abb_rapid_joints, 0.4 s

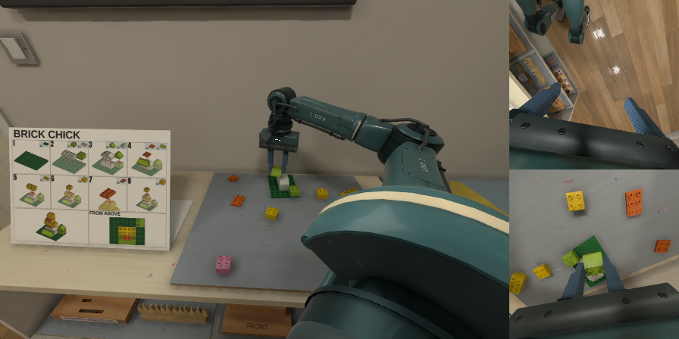R joints 78 85 -68 92 -90 100 -107, 389 -520 111, 0 1 -100, 91 41 0, 31. L joints 2 117 31 123 -48 99 -136, 282 306 276, 0 0 -100, 0 100 0, 110. Torso joints 255. Base. Head -49 32. Camera 88 -67 444, 56 -64 -53, -75 -66 0
T_ROB_R: MoveAbsJ [78.1,85.4,-68.4,92.4,-90.1,99.9,-107.2], vmax, fine, tool0;
T_ROB_R: g_MoveTo 30.6;
T_ROB_L: MoveAbsJ [2.5,117.4,31.2,123.1,-48.3,99.5,-136.0], vmax, fine, tool0;
T_ROB_L: g_MoveTo 110.0;
Set_torso [254.7];
Set_base [0.0,0.0,0.0];
Set_head [-48.8,32.2];

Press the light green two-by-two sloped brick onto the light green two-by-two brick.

T_ROB_R: MoveAbsJ [77.8,95.0,-67.2,95.5,-87.3,100.9,-132.7], vmax, fine, tool0;
T_ROB_R: g_MoveTo 1.3;
T_ROB_L: MoveAbsJ [2.4,117.4,31.2,123.1,-48.3,99.4,-136.0], vmax, fine, tool0;
Set_base [0.1,0.0,0.0];
